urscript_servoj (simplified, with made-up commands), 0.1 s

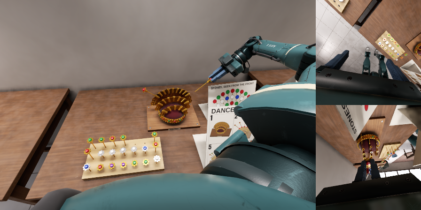R joints 86 85 -103 51 -35 87 -112, 386 -590 261, 31 63 -71, -92 38 -6, 14. L joints 123 41 -97 92 -65 103 -128, 450 201 484, 0 0 -100, 0 -100 0, 110. Torso joints 458. Base. Head -36 46. Camera 95 -47 638, 57 -41 -72, -58 -81 0
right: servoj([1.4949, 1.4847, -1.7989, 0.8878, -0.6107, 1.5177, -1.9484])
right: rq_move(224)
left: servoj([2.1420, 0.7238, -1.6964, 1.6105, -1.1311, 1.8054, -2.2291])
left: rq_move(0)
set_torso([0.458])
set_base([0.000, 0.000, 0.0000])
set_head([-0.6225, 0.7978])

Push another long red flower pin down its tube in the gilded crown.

right: servoj([1.4393, 1.4348, -1.8130, 0.7815, -0.5025, 1.5057, -1.9215])
right: rq_move(255)
set_head([-0.6202, 0.7964])
